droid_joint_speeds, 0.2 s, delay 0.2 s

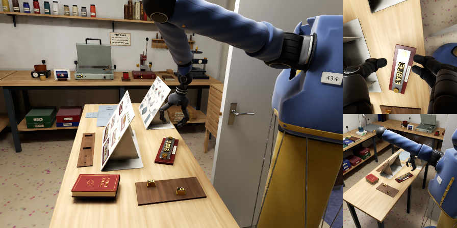R joints 112 41 102 138 59 -20 -17, 79 -718 133, 0 -21 -98, -37 91 -20, 63, tips 0 -43 170, 15 42 172, -15 42 172. Torso joints 815. Base. Camera 1184 -284 624, -87 -35 -35, -39 92 6

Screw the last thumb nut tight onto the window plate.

[0.03, 0.01, -0.05, 0.04, 0.04, -0.03, -0.06, 0.58, 0.000, 0.004, -0.005, 0.000, 0.000, 0.000, 0.000, 0.000, 0.000, 0.000, 0.000, 0.000, 0.00]
